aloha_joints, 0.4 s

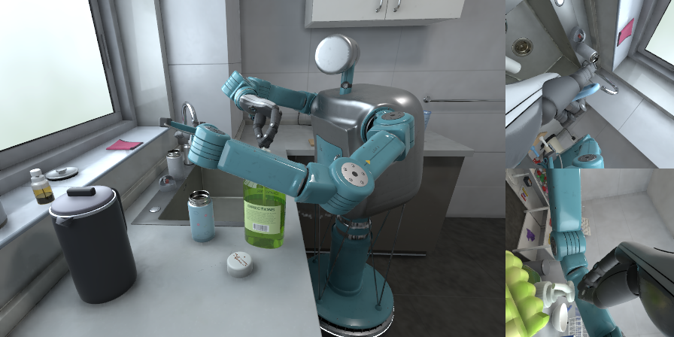R joints 118 -6 -88 63 -28 41 87, 474 261 515, 26 66 -71, -67 65 36, 0, tips 14 41 124, 21 50 125, 4 49 125. L joints 87 38 -49 65 144 -74 103, 620 137 567, -9 -83 55, -15 55 82, 0, tips 65 -96 79, 22 -47 63, 5 -47 59. Torso joints 201. Base. Camera 624 828 695, -19 -90 -39, -98 22 -1
[1.519, 0.663, -0.850, 1.130, 2.509, -1.299, 1.798, 0.00, 0.065, -0.096, 0.079, 0.022, -0.047, 0.063, 0.005, -0.047, 0.059, 2.068, -0.109, -1.543, 1.104, -0.485, 0.723, 1.516, 0.00, 0.014, 0.041, 0.124, 0.021, 0.050, 0.125, 0.004, 0.049, 0.125, 0.201, 0.000, 0.000, 0.000]

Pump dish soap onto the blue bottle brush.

[1.519, 0.662, -0.850, 1.126, 2.509, -1.301, 1.798, 0.00, 0.064, -0.096, 0.079, 0.023, -0.049, 0.059, 0.006, -0.049, 0.055, 2.033, -0.102, -1.558, 1.130, -0.497, 0.695, 1.496, 0.00, 0.016, 0.050, 0.121, 0.020, 0.043, 0.123, 0.004, 0.047, 0.124, 0.201, 0.000, 0.000, 0.000]
